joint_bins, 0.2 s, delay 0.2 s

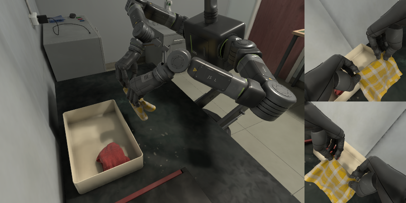R joints 131 10 -107 93 71 -52 82, 586 108 179, 8 21 -97, 95 28 14, 4, tips 17 33 124, 22 52 126, 4 52 127, -13 47 121, -28 49 110. L joints 100 60 -68 109 76 -64 37, 587 214 177, 8 -21 -97, -95 27 -14, 0, tips 21 -46 121, 23 -62 127, 3 -57 126, -13 -51 122, -27 -52 109. Torso joints 116. Base. Camera 785 715 592, -36 -70 -62, -89 45 1

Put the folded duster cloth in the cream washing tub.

120 126 125 119 118 135 127 0 128 128 128 128 128 128 128 128 128 128 128 128 128 128 128 121 123 127 119 120 140 123 0 128 128 128 128 128 128 128 128 128 128 128 128 128 128 128 128 128 128 128
